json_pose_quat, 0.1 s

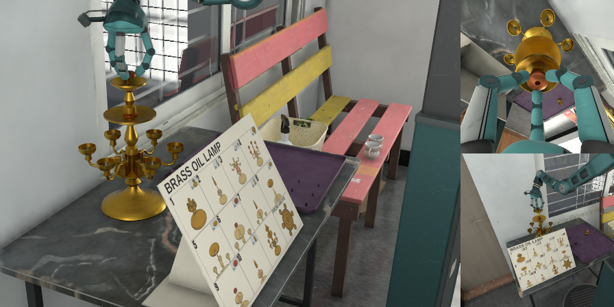R 552 272 350, 0 0 -100, 42 -91 0, 30, tips 0 -23 152, 21 12 152, -20 12 152. Base. Camera -355 1245 718, 49 -77 -40, -84 -55 3
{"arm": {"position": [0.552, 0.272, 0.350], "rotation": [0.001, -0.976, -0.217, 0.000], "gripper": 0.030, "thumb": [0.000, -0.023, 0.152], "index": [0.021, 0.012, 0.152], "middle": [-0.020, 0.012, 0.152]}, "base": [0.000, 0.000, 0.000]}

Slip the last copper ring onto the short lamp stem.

{"arm": {"position": [0.552, 0.272, 0.340], "rotation": [0.001, -0.976, -0.216, 0.001], "gripper": 0.016, "thumb": [0.000, -0.010, 0.146], "index": [0.005, 0.000, 0.143], "middle": [-0.005, 0.002, 0.144]}}
